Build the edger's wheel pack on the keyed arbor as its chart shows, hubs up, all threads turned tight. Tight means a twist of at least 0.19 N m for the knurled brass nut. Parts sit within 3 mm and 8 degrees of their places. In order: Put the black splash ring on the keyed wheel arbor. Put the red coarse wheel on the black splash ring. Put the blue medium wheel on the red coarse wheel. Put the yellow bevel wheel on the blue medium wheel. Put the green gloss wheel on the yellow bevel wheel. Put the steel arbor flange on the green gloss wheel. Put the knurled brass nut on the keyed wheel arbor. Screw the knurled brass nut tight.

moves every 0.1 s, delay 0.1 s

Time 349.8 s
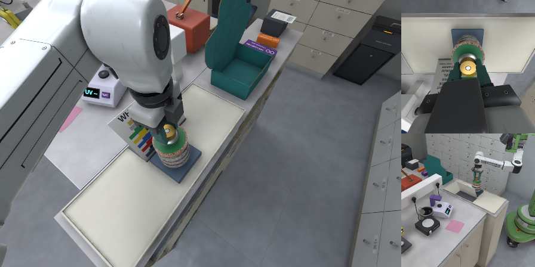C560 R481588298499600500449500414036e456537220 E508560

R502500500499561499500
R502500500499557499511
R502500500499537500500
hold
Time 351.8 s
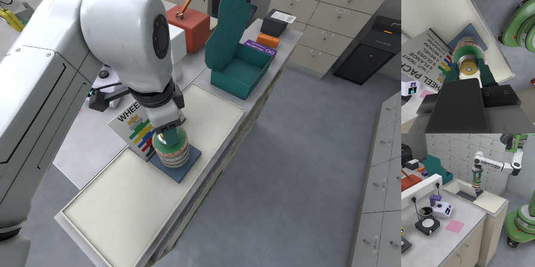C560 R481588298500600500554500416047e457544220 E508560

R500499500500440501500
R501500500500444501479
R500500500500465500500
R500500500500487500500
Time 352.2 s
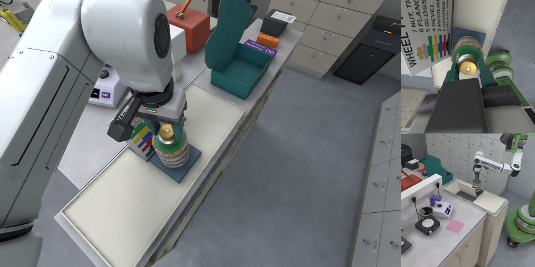C560 R481588298500600500599500486047e457547221 E508560

Re499496499
R500499500500500500500
hold
hold
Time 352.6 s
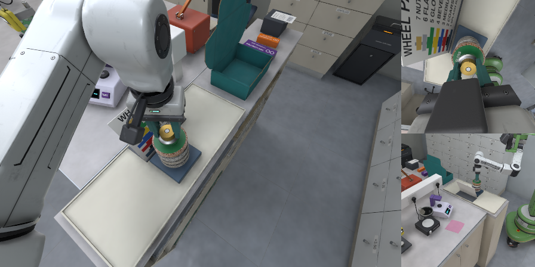C560 R481588298500600500600500498037e457546221 E508560

hold
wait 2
R501500500500523500500e497485499
R501500500500546499500e496480498
R501500500500555499500
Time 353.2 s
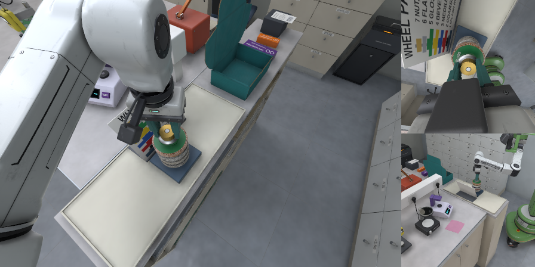C560 R481588298500600500599500485036e457544221 E508560

R500500500500556500500
R500500500500556500500e499494500
R500500500500556500500
R500500500500556500500
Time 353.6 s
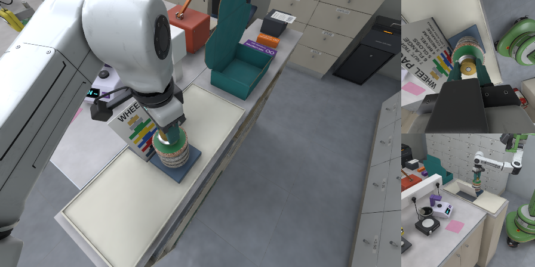C560 R481588298500600500557500418036e456540220 E508560

R500500500500556500500e499493499
R499500501500556500500
R499500501500554500500
R499500501500546500500
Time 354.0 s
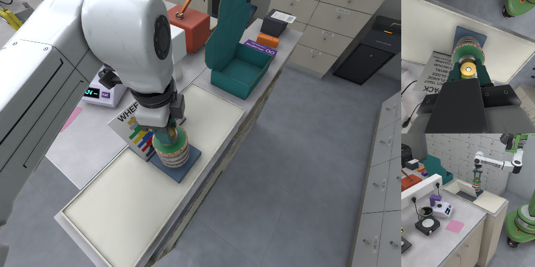C560 R481588298500600500478500402036e456538220 E508560

R499500502500538500500
R500500502500531500500
R500500502501525500500
R500500502501516500500
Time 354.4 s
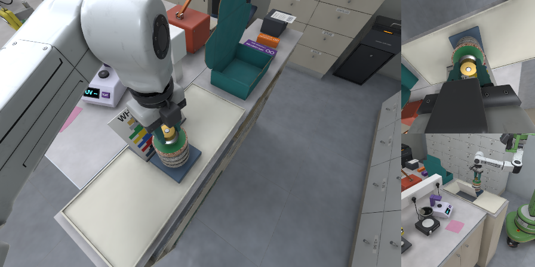C560 R481588298500600499429500430037e456538220 E508560

hold
hold
hold
R501499501500501500516
hold
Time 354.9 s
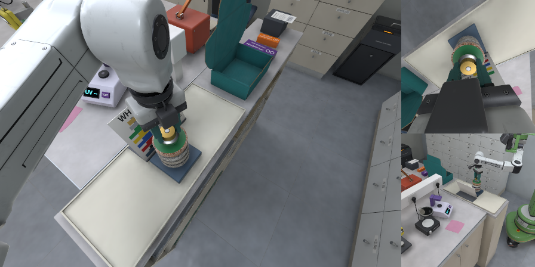C560 R481588298500600500420500440037e456538220 E508560

hold
hold
hold
hold
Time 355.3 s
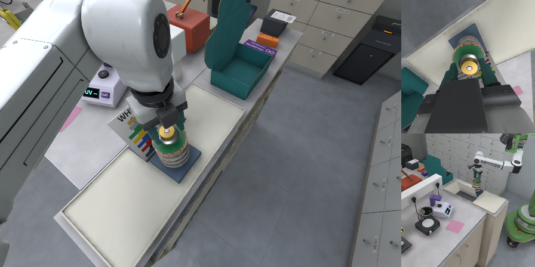C560 R481588298500600500419500441053e456537220 E508560

R500494500500500500517e500503499
R500484500e501500503
R500472500e501499504
R500462500e502502507
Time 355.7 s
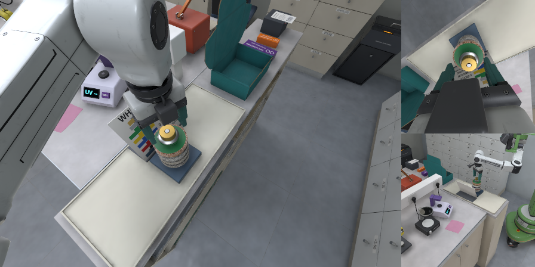C560 R481584298500600500419500441070e456538220 E508560

R500462500e502500508
R500469500e503501510
R500480500e502502506
R501492500
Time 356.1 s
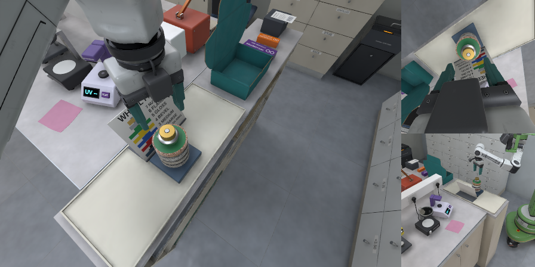C560 R481569298500600500419500441070e457538224 E508560

R500498499
hold
hold
hold
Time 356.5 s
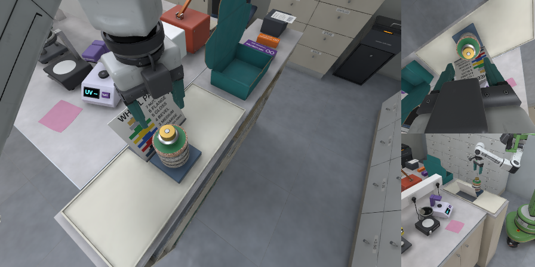C560 R481568298500600500419500441070e457538225 E508560

hold
hold
hold
hold
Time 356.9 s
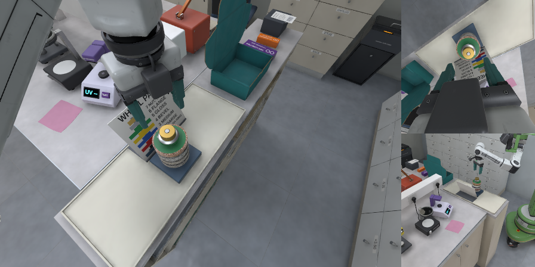C560 R481568298500600500419500441070e457538225 E508560

done
